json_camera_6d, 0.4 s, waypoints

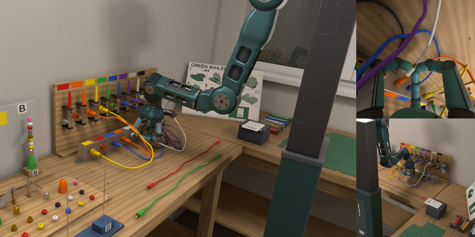R -125 89 1269, -22 96 18, -15 15 -98, 8, tips 0 -17 136, 7 4 135, -10 6 135. Base. Camera 1403, 10 -94 -32
{"arm": {"position": [-0.125, 0.089, 1.269], "rotation": [0.965, 0.240, -0.108, -0.146, 0.145, -0.979], "gripper": 0.008, "thumb": [0.000, -0.017, 0.136], "index": [0.007, 0.004, 0.135], "middle": [-0.010, 0.006, 0.135]}, "base": [0.000, 0.000, 0.000]}

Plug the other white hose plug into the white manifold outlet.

{"arm": {"position": [-0.143, 0.091, 1.303], "rotation": [0.882, 0.289, -0.371, -0.402, 0.056, -0.914], "gripper": 0.000, "thumb": [0.000, -0.006, 0.129], "index": [-0.002, -0.001, 0.126], "middle": [0.001, 0.000, 0.127]}, "base": [0.000, 0.000, 0.000]}
